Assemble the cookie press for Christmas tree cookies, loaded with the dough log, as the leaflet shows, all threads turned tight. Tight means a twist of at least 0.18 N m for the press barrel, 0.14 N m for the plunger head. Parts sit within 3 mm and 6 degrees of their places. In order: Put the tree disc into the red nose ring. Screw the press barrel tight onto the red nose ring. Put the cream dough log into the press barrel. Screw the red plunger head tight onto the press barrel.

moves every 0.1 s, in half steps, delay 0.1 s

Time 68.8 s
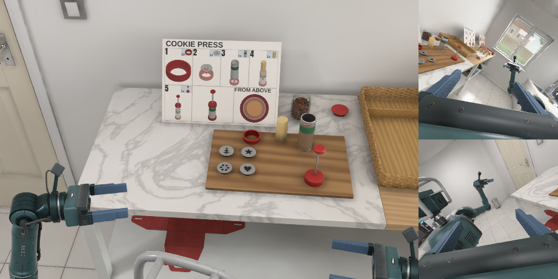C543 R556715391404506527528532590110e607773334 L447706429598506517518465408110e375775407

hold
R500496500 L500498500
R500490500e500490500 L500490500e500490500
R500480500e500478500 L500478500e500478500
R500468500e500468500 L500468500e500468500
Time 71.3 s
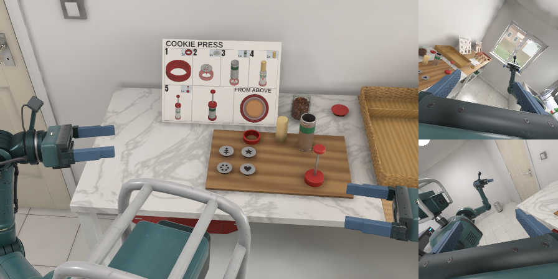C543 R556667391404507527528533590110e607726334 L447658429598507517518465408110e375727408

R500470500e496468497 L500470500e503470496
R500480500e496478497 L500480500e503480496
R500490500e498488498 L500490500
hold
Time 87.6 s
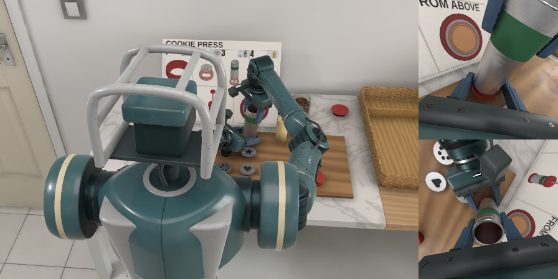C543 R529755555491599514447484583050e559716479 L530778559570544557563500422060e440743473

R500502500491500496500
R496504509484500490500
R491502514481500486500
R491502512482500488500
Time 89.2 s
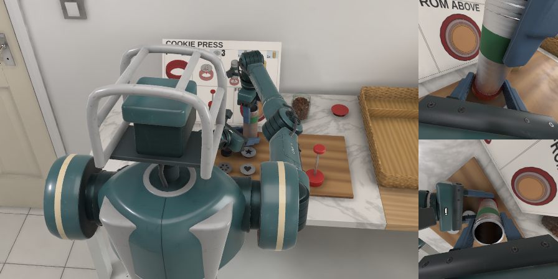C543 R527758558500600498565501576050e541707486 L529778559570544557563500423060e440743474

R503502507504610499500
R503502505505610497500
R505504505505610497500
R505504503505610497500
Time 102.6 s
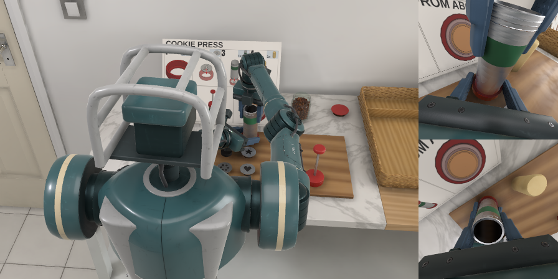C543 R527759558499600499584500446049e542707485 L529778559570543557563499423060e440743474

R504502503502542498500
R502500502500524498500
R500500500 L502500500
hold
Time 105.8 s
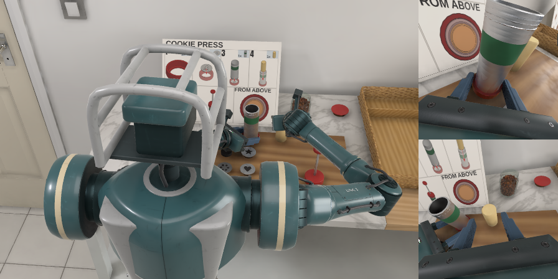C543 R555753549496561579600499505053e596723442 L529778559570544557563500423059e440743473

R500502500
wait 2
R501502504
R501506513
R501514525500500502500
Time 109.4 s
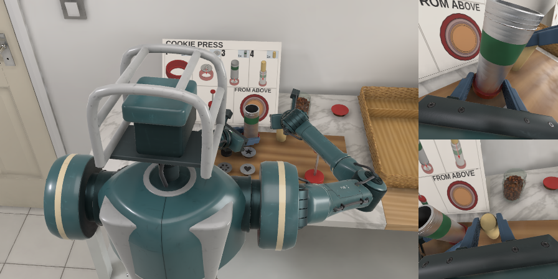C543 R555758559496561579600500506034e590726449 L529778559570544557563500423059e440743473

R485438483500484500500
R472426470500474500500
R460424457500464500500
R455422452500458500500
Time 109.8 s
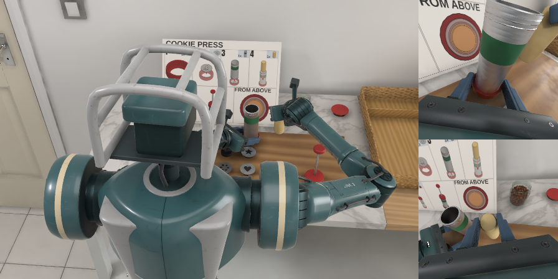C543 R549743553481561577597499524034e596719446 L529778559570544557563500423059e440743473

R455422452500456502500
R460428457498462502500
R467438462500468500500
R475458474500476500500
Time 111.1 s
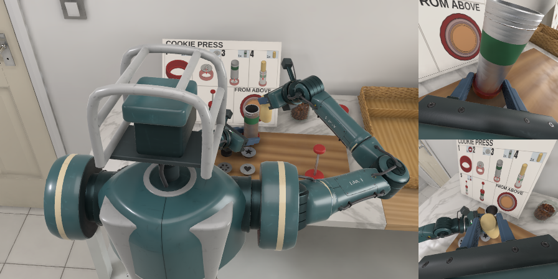C543 R536725545456561565583500556034e596712450 L529778559570544557563500423059e440743473

R457506569
R460506563
R472508543
R485512523
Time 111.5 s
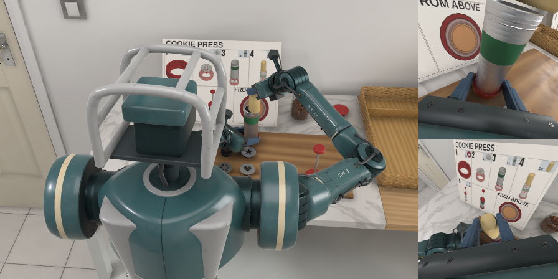C543 R527727560455562565583500556034e586714462 L529778559570544557563500423059e440743473

R494512509
R499518504
R500528500
R498542500
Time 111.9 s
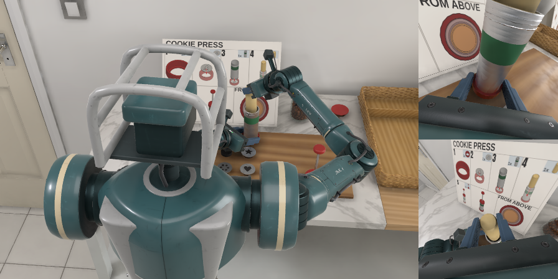C543 R526730562456561565583500556034e585716462 L529778559570544557563500423059e440743473

R500558500
R500564500
R498554498500498500500
R498538500500498500516
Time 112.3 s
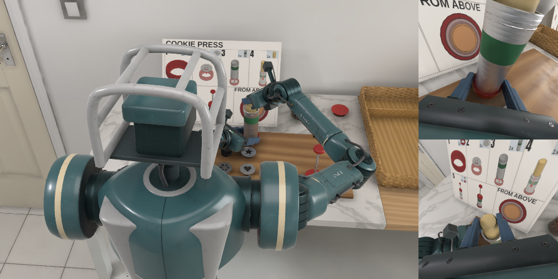C543 R527742562456561565583500556035e585721460 L529778559570544557564499423059e440743473

R498520502
hold
hold
R500498498
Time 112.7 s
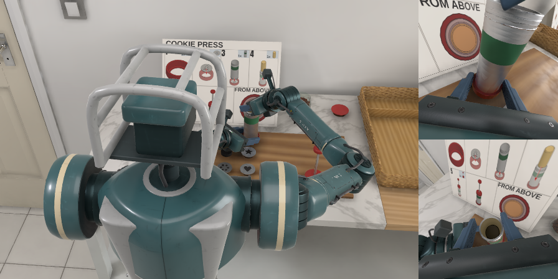C543 R526746562455561565582500557051e584722460 L529778559569544557563500423059e440743473

R503488495
R511478486498500498500
R534478464488496491500
R558486439477490483504
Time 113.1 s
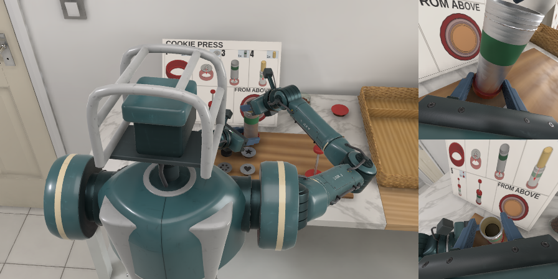C543 R528743559456563564582500557051e587719458 L529778559570544557563500423059e440743473

R578492420468484475500
R589498408461482469500
R594500403460480467500
R596500402462480465500
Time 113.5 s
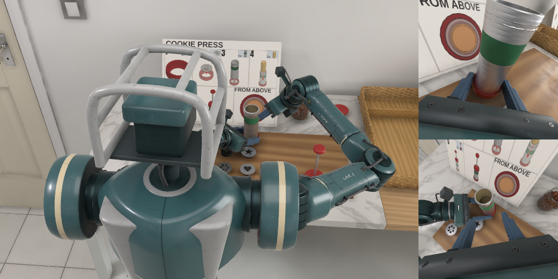C543 R545742541464584541575499566055e596710451 L529778559570544557563500423059e440743473

R596498402463480464500
R596496404463480462500
R590494413469482465500
R577496424474486468500
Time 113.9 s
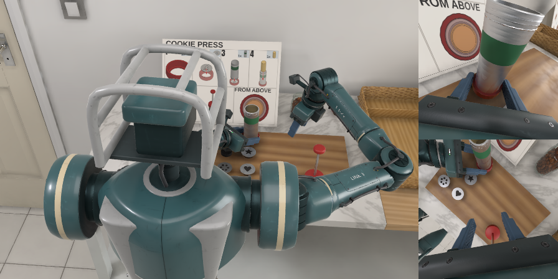C543 R565741520485598513564500577055e601703444 L529778559570544557563500423059e440743473

R557498444481490475500
R536498467487492485500
R517498485493496492500
hold
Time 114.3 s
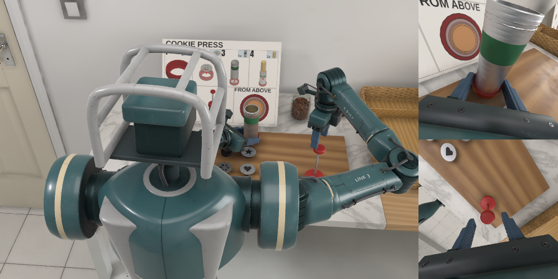C543 R575741510499600501558500581055e603701441 L529778559570544557563500423059e440743473

hold
hold
R501514496498500500500
R499532494
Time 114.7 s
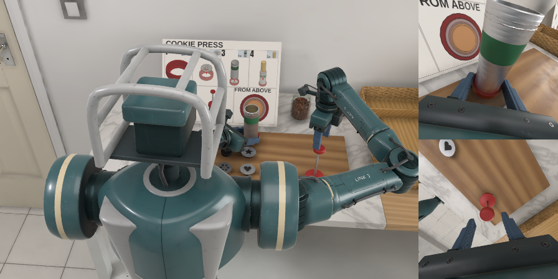C543 R575741509500600500558500581055e603702441 L529778559570544557563500423059e440743473

R499554494
R501568496e502512492
R500570498e502512492
R500560500500500498500
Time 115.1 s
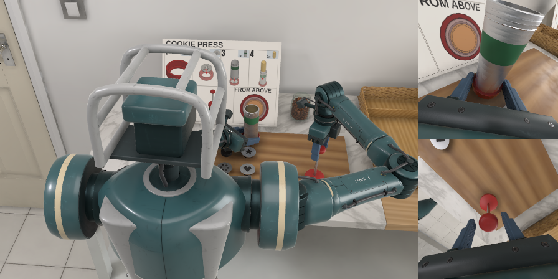C543 R575755508500600500558500581055e603704439 L529778559569544557563500423059e440743473

R500542500
R500524500500500500500
R500510498
hold
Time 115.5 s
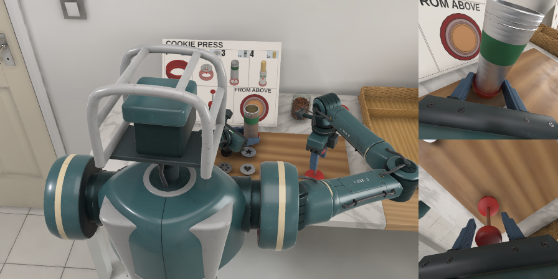C543 R575761508500600499558500581055e603706439 L529778559570544557563500423059e440743473

R500500500
R498500500500500500470
hold
R500500500
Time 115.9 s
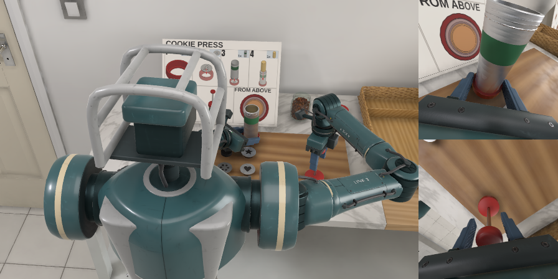C543 R575761508500600499558500581043e603706439 L529778559570544557563500423059e440743473

hold
hold
hold
R500498500
R500488500
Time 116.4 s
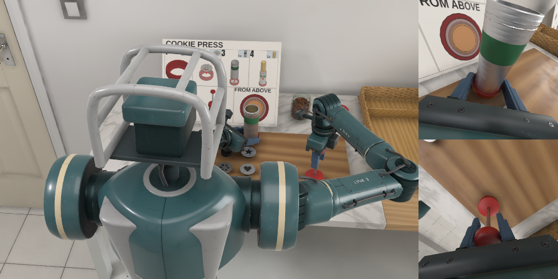C543 R575761508500600499558500581035e603706439 L529778559570544557563500423059e440743473

R497474504500498500500
R485454515500492500500
R469440530500486500500
R454434545500476500500
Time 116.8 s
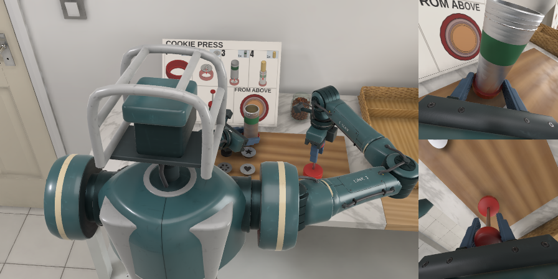C543 R572752511500600499554500584035e602705444 L529778559570544557563500423059e440743473

R441436555500470500500
R434438560500468500500
R432440561500468500500
R431444563500468500500e442458570
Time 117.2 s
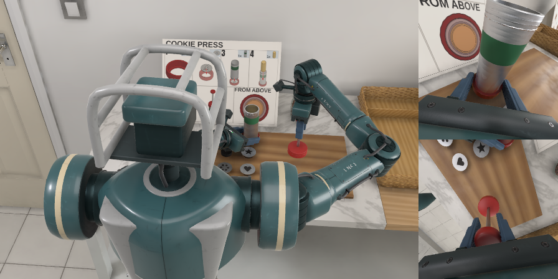C543 R558739524500600499532501595035e591701460 L529778559570544557563500423059e440743473

R431450567500468500500e435452568
R428456569502468500500
R426462568502468500500
R431468563502470498500
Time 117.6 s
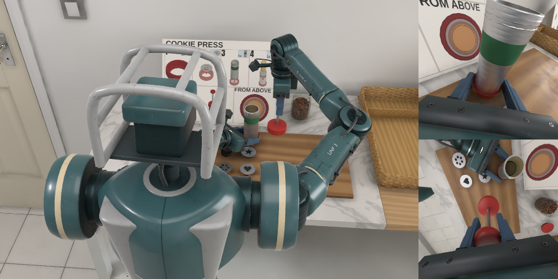C543 R543729539500600499508501600035e575692475 L529778559570544557563500423059e440743473

R439474557502474498500
R457482540500482500500
R475488523500490500500
R489494512
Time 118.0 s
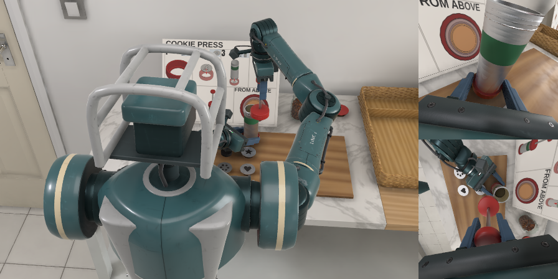C543 R533725548500600499493501600035e561688482 L529778559570544557563500423059e440743473

R497500504502498500500
hold
hold
R498500502504500501500
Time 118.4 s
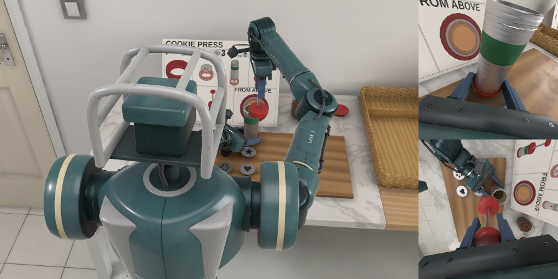C543 R533725549500600500492500600035e561688482 L529778559570544557563500423059e440743473

R495502503510500502500
R492506507516500501500
R490508508522500503500
R488506508526500503500
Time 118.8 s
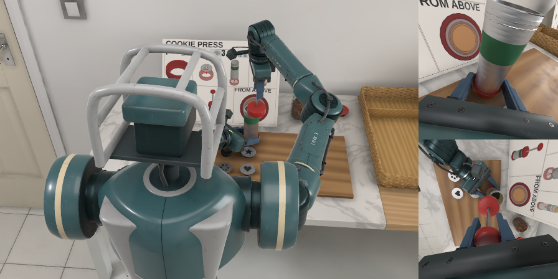C543 R531726550499599511492489599035e566690480 L529778559570544557563500423059e440743473

R491504506526500503500
R491506504518500504500
R495510503508500502500
R498512502
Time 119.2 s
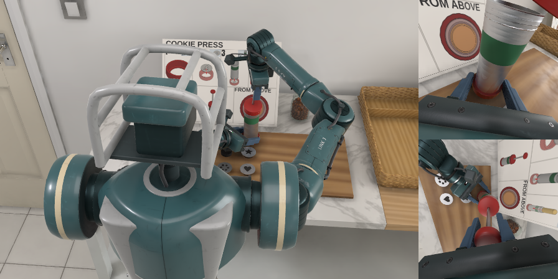C543 R529727551498597525493475597035e571693477 L529778559570544557563500423059e440743473

R500514502
R500508500502500500500
hold
hold
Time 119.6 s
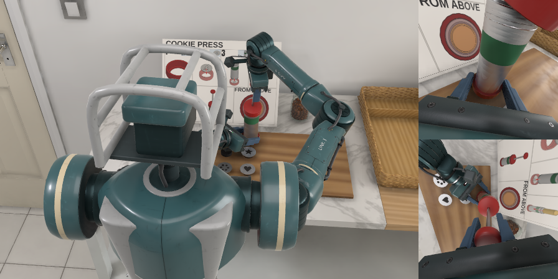C543 R529728551498597526493474596035e571693477 L529778559569544557563500423059e440743473

R500506502 L500500500
hold
R499502504500498500500
R499498506
R499498512
R500498520498500498500
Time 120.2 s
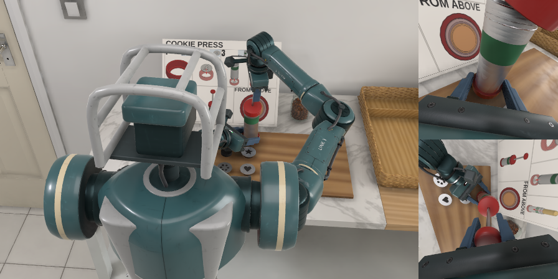C543 R529728552497597525492474596035e570693478 L529778559569544557563500423059e440743473

R499498524486500497500
R496498528476500497500
R497500524476502497500
R498500520480502496500
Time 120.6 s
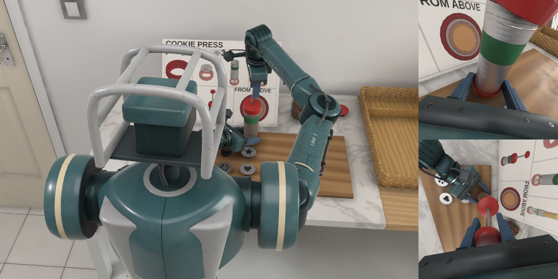C543 R529728557499599511492488599035e556689484 L529778559570544557563499423059e440743474

R501500516482500496500
R500500508488500498500
R500502498
R504504493
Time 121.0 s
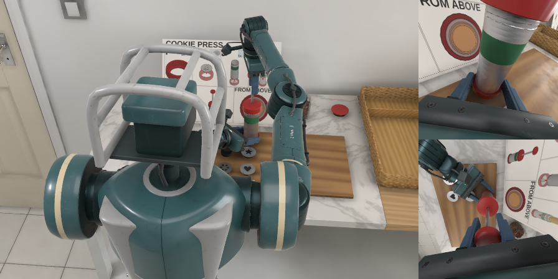C543 R528729559501600499491501600035e542686486 L529778559570544557563500423059e440743473

R505504495
hold
hold
R500500500500508500500
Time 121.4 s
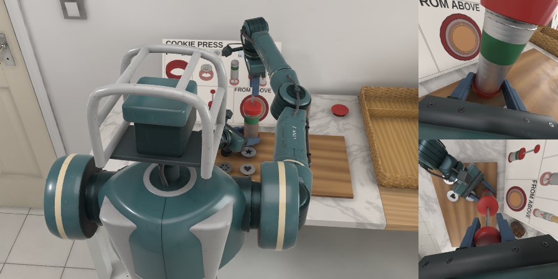C543 R529730559501600500492500600035e545686486 L530778559570543557563500423059e440743473

R500500500500546500500
R498500500502588500500
R498500500504606501500
R498500500504610501500
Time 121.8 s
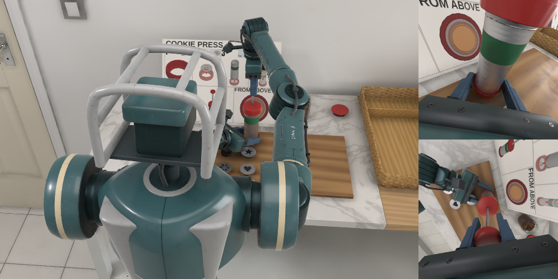C543 R528730558500600499536501593035e544686486 L529778559570543557563500423059e440743473

R498500500504610499500
R498500502506610499500
R500502502506610499500
R502502500504610499500
